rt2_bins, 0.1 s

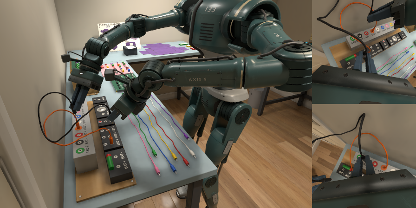R 653 137 1038, 50 37 -79, 57 -82 -3, 11. L 545 231 1034, 46 -49 -74, -63 -77 12, 11. Base. Camera 609 776 1365, -31 -82 -48, -94 35 0

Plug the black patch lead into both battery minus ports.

0 129 129 114 131 122 129 255 129 128 109 131 122 128 255 128 128 128
